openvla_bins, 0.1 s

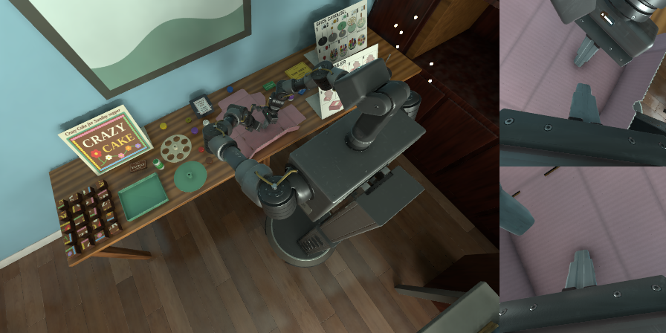R 93 -249 1422, -29 59 76, -38 -80 47, 0. L 52 -228 1340, 41 9 91, 78 48 -40, 0. Base. Camera 1219, -6 -41 -91

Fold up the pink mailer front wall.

132 115 120 128 128 128 0 128 128 128 128 128 128 0 128 128 128
